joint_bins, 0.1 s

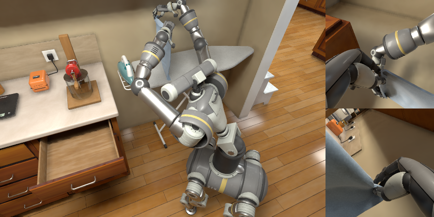R joints 157 63 -60 51 93 -75 -40, 762 -546 1237, 55 -5 -84, 78 40 48, 2, tips 11 33 104, 19 47 106, 3 48 106, -11 41 102, -23 42 92. L joints 150 -10 -65 78 74 -30 -1, 585 -365 1250, 41 -73 -55, 28 67 -68, 0, tips 10 -37 104, 13 -50 105, 6 -38 52, -9 -36 47, -18 -35 42. Torso joints 77. Camera 137 764 1768, 28 -65 -71, -92 -40 0

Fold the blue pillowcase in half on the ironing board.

128 124 142 118 116 124 122 0 128 128 128 128 128 128 128 128 128 128 128 128 128 128 128 127 120 133 121 121 132 131 0 129 125 125 129 130 125 128 128 128 128 128 128 128 128 128 128
